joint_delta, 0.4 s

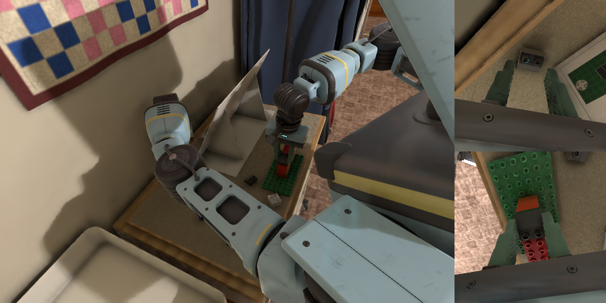R joints 125 17 -104 106 93 -77 -33, 435 -26 106, 1 -1 -100, 86 51 0, 30. L joints 107 14 -77 36 76 -88 -2, 686 218 60, -1 -1 -100, -40 -92 1, 38. Torso joints 394. Base. Camera 51 396 668, 63 -36 -69, -55 -83 -7

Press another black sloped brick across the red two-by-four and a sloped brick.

R494504497497497503494470 L494497499497494510493500 B500500500
